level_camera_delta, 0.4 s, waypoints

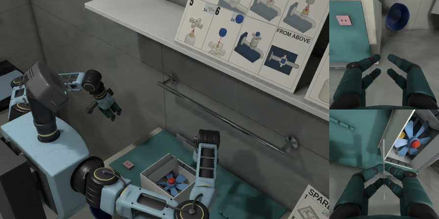R 93 1083 1088, -2 92 40, -94 -16 31, 0, tips 18 -7 130, 19 6 131, -19 6 131, -19 -7 130. L -273 1084 1421, 24 94 23, -68 0 73, 14, tips 19 15 131, 19 -15 131, -19 -15 131, -19 15 131. Camera 1264, -3 60 80, 100 5 0

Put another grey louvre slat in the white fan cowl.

R430501477490536542501t500514493i500478487m500478487r500521487 L500500500500500500499t500501500i500500500m500499500r500500500
